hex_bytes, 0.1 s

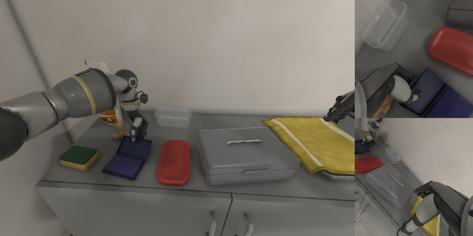R 292 151 201, 0 100 0, -8 0 100, 81, tips 12 -10 103, 18 88 105, 3 89 105, -11 90 103, -24 86 87. L -143 354 426, -18 78 -60, -39 -62 -68, 11, tips 13 -28 104, 18 -52 105, 4 -51 105, -10 -51 102, -23 -52 92. Camera 393, 0 53 85, 100 0 0

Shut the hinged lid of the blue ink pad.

800800800800800800000800800800800800800800800800800800800800800800800800800800800800EFB8017E7801800821802800819802800817800800815800
